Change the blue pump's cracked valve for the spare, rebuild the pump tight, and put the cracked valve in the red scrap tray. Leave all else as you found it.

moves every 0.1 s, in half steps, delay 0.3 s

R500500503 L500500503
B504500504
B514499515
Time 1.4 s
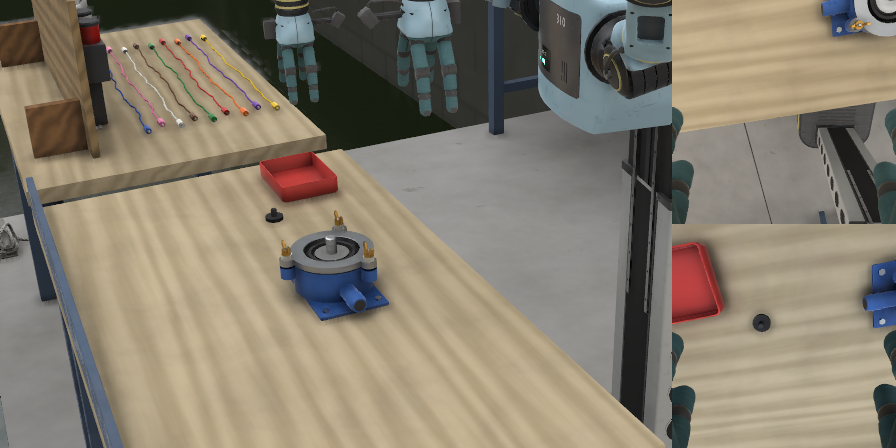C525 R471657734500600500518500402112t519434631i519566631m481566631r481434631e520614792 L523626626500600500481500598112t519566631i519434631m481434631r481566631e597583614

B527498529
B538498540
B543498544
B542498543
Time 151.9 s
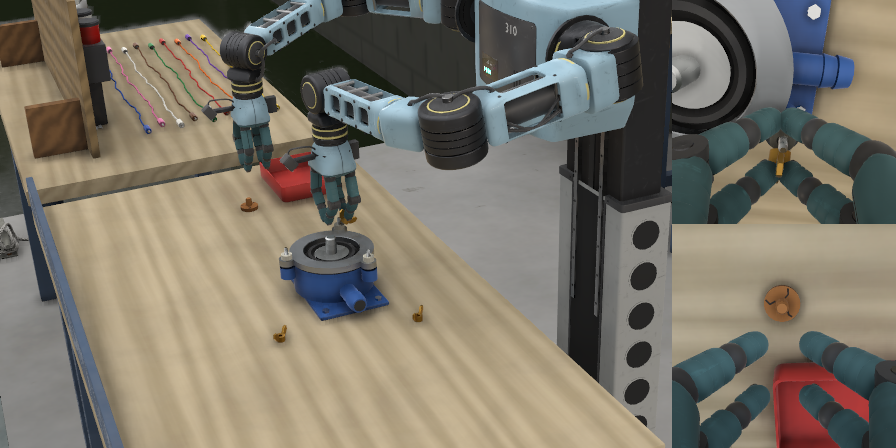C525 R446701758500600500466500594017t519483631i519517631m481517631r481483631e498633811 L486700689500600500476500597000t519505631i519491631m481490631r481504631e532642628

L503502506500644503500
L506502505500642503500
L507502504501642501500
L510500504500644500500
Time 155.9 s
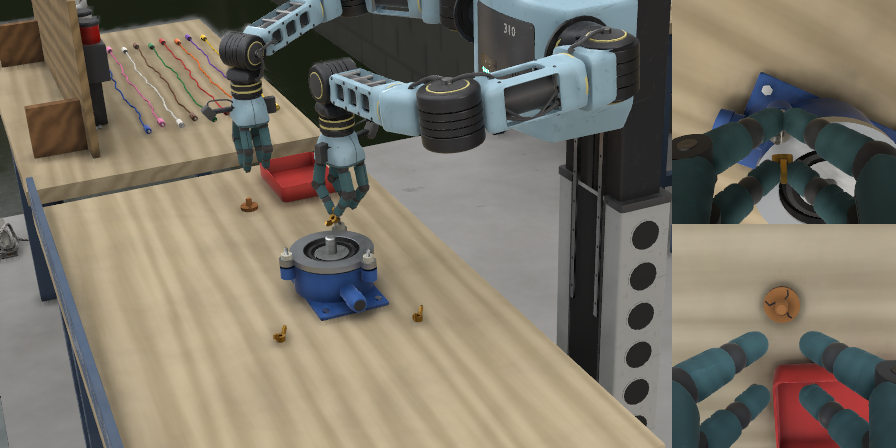C525 R445702758500600500466500594017t519483631i519517631m481517631r481483631e499633812 L489696689500600500570500429000t519506631i519493631m481492631r481508631e532636626

L501494499
hold
Li500503498
hold
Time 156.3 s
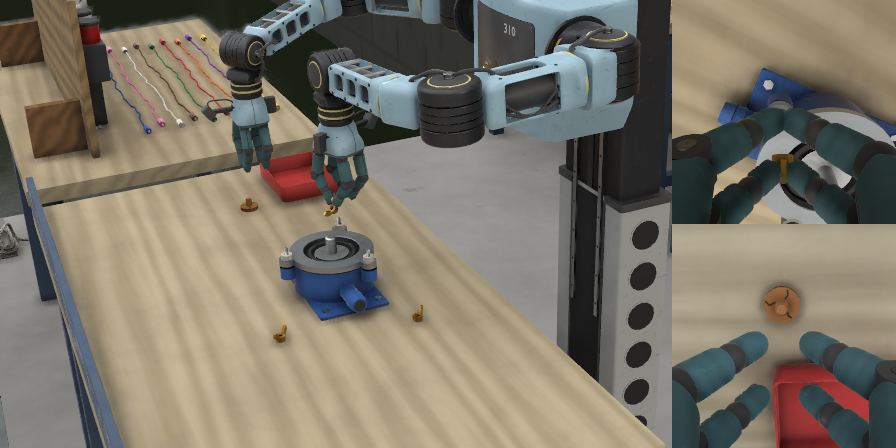C525 R445702758500600500466500594017t519483631i519517631m481517631r481483631e499633812 L489692689500600500570500429000t519506630i519493631m481492631r481508631e532634626

L506498500500496500500
L509498508500480500500t500499499
L513498521500458500500
L522500540500426500500
L529500557500400500500
L533502567500378500500t500498500
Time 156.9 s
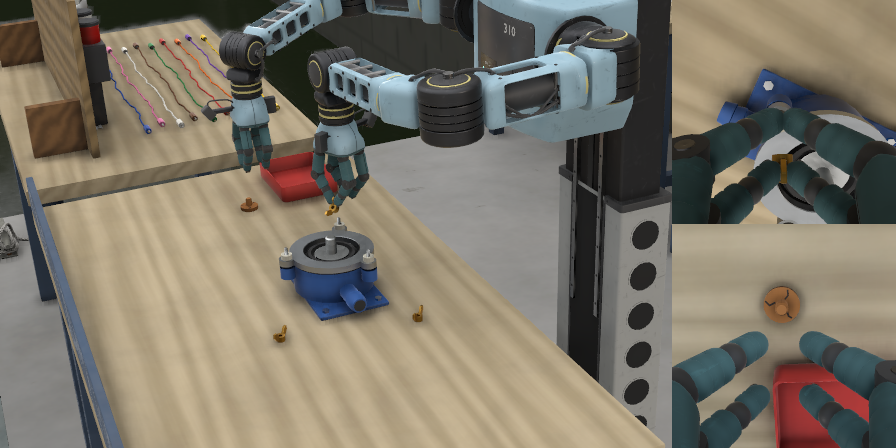C525 R445702758500600500466500594017t519483631i519517631m481517631r481483631e499633812 L489692690500600500574500433000t519506630i519493630m481492631r481508631e532634626

L536506572501366501500e484516543
L535520568501360501500e486522544
L533536561501358501500t500498499e487530546
L527556547500356500500i500504499e493536537
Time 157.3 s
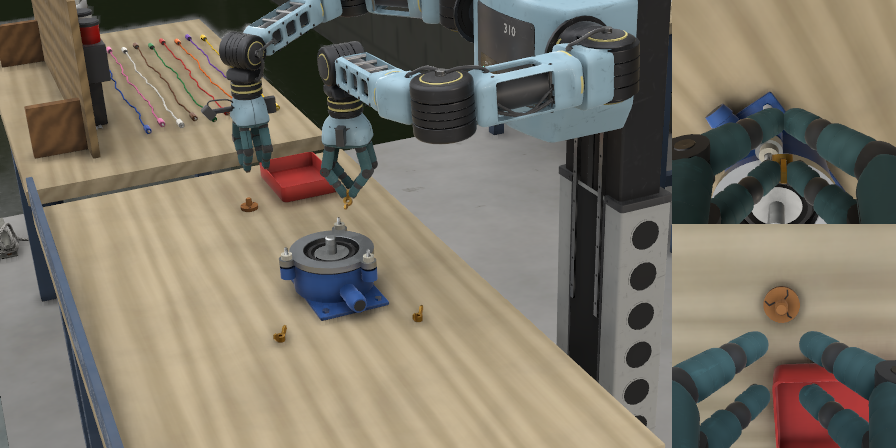C525 R445702758500600500466500594017t519483631i519517631m481517631r481483631e499633812 L494692701500600499600500495000t519506630i519493630m481492631r481508631e529635633

L521568536500356500500e497546533
L515578522500356500500
L512580514501362501500
L507576507501386501500
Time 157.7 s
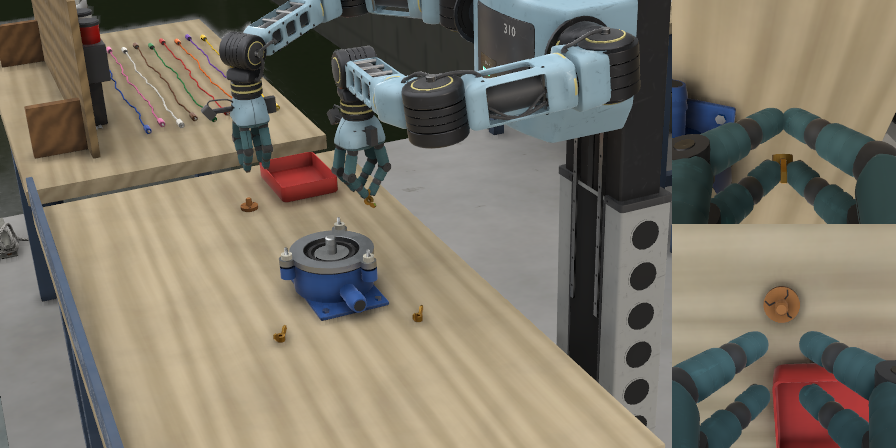C525 R445702758500600500466500594017t519483631i519517631m481517631r481483631e499633812 L498699710500600499578500563000t519506630i519493630m481492631r481508631e528639639

L506568503501416501500
L503554500500452500500
L503538500
L501522499
